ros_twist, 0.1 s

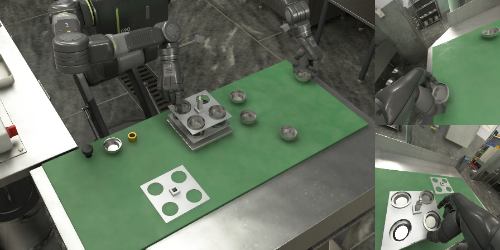R 447 -30 120, 12 17 -98, 79 -61 0, 43, tips 15 7 125, 15 86 125, 6 43 71, -10 41 61, -22 41 55. L 482 484 38, 5 -20 -98, -97 -25 0, 33, tips 15 -14 124, 15 -81 125, 6 -44 74, -10 -40 66, -21 -39 60. Base. Camera 1326 -574 1079, -58 38 -72, 54 84 1

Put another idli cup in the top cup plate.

right_twist: {linear: {x: 0.108, y: -0.085, z: 0.035}, angular: {x: 0.06, y: -0.02, z: 0.28}}
right_gripper: {position: 0.036}
right_thumb: {thumb_x: 0.000, thumb_y: 0.050, thumb_z: 0.000}
right_index: {index_x: 0.000, index_y: -0.056, index_z: 0.000}
right_middle: {middle_x: 0.000, middle_y: 0.000, middle_z: 0.000}
right_ring: {ring_x: 0.000, ring_y: 0.009, ring_z: 0.017}
right_little: {little_x: 0.005, little_y: -0.011, little_z: 0.016}
left_twist: {linear: {x: -0.003, y: -0.013, z: 0.022}, angular: {x: 0.00, y: 0.00, z: 0.00}}
left_gripper: {position: 0.017}
left_thumb: {thumb_x: 0.000, thumb_y: 0.000, thumb_z: 0.000}
left_index: {index_x: 0.000, index_y: 0.000, index_z: 0.000}
left_middle: {middle_x: 0.000, middle_y: 0.000, middle_z: 0.000}
left_ring: {ring_x: 0.000, ring_y: 0.000, ring_z: 0.000}
left_little: {little_x: 0.000, little_y: 0.000, little_z: 0.000}
cmd_vel: {linear: {x: 0.000, y: 0.000}, angular: {z: 0.00}}
